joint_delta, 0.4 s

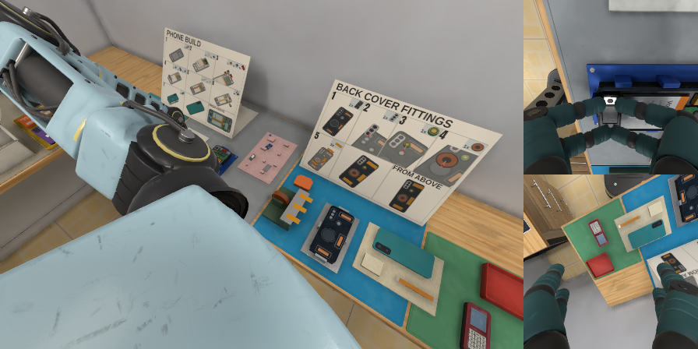R joints 106 31 -91 74 -79 101 134, 545 -164 331, 0 0 -100, 0 100 0, 112, tips 19 -66 131, 19 66 131, -19 66 131, -19 -66 131. L joints 51 122 -111 107 -59 35 -18, 132 535 23, 9 -19 -98, 91 41 0, 8, tips 19 11 108, 19 -13 108, -19 -6 108, -19 6 108. Torso joints 736. Base. Head 58 55. Camera 90 61 623, 30 49 -82, 85 -53 0

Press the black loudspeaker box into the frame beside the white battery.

R500501500501500500501500 L507503497497510509489492t500498500i500505498m500501499r500499499 B500500500
